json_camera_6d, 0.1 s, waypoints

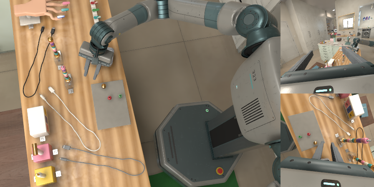R -219 -83 1269, -30 54 79, -93 -35 -11, 31. L -98 315 766, -70 -67 23, 71 -65 28, 128. Base. Camera 2115, 9 -31 -95
{"right": {"position": [-0.219, -0.083, 1.269], "rotation": [-0.210, 0.768, -0.605, -0.931, -0.346, -0.115], "gripper": 0.031}, "left": {"position": [-0.098, 0.315, 0.766], "rotation": [0.037, -0.359, -0.933, 0.712, -0.645, 0.276], "gripper": 0.128}, "base": [0.000, 0.000, 0.000]}

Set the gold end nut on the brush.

{"right": {"position": [-0.204, -0.073, 1.289], "rotation": [-0.098, 0.853, -0.513, -0.971, -0.195, -0.139], "gripper": 0.031}, "left": {"position": [-0.097, 0.315, 0.766], "rotation": [0.038, -0.359, -0.933, 0.712, -0.645, 0.277], "gripper": 0.128}, "base": [-0.001, 0.000, 0.000]}
